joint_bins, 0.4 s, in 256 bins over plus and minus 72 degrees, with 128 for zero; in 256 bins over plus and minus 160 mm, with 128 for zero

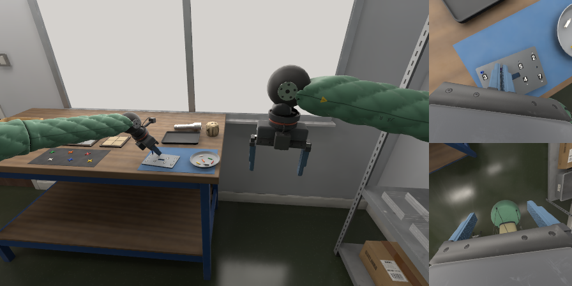R joints 96 36 -81 118 -81 98 -98, 639 -48 230, 0 0 -100, 0 -100 0, 110. L joints 93 55 -105 79 102 -48 -15, 970 448 28, 41 -28 -87, -57 -82 0, 4. Torso joints 616. Camera 154 20 551, 87 17 -47, 19 -98 0

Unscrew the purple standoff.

128 128 128 128 128 128 128 255 137 125 115 137 92 128 210 1 128
